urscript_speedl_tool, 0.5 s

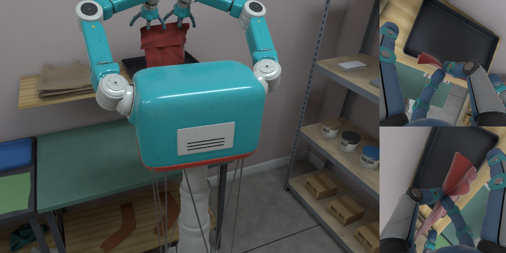R -51 428 1532, -20 83 52, 3 53 -85, 0, tips 0 -8 121, 75 0 122, 0 4 119, -75 0 122. L -190 424 1476, -19 83 52, -3 -53 85, 0, tips 0 8 121, 75 0 122, 0 -5 119, -75 0 122. Base. Camera 1858, 0 55 83, 100 0 0

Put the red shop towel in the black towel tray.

speedl(in_tool([-0.021, -0.114, 0.112, 0.29, -0.10, -0.04]), a=5) # right
rq_move(255) # right
set_thumb([0.000, 0.000, 0.000]) # right
set_index([0.000, 0.000, 0.000]) # right
set_middle([0.000, 0.000, 0.000]) # right
set_ring([0.000, 0.000, 0.000]) # right
speedl(in_tool([0.020, 0.110, 0.110, -0.29, 0.10, -0.04]), a=5) # left
rq_move(255) # left
set_thumb([0.000, 0.000, 0.000]) # left
set_index([0.000, 0.000, 0.000]) # left
set_middle([0.000, 0.000, 0.000]) # left
set_ring([0.000, 0.000, 0.000]) # left
set_base([0.000, 0.000, 0.000])
